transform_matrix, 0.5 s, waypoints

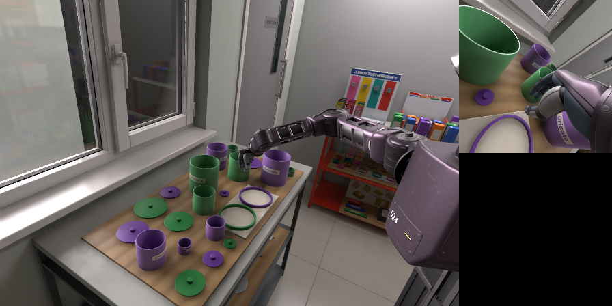R 472 -495 133, 2 -6 -100, 45 -89 6, 22, tips 13 22 104, 20 56 105, 5 57 105, -8 34 55, -18 33 50. Base. Camera 474 487 667, 6 -90 -43, -99 -11 9
matrix: 0.892 0.451 0.018 0.472 0.451 -0.890 -0.057 -0.495 -0.010 0.059 -0.998 0.133; gripper: 0.022; thumb: 0.013 0.022 0.104; index: 0.020 0.056 0.105; middle: 0.005 0.057 0.105; ring: -0.008 0.034 0.055; little: -0.018 0.033 0.050
base: 0.000 0.000 0.000

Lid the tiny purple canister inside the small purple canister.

matrix: 0.984 0.177 0.015 0.541 0.177 -0.981 -0.076 -0.462 0.002 0.078 -0.997 0.065; index: 0.020 0.055 0.105; ring: -0.009 0.034 0.055
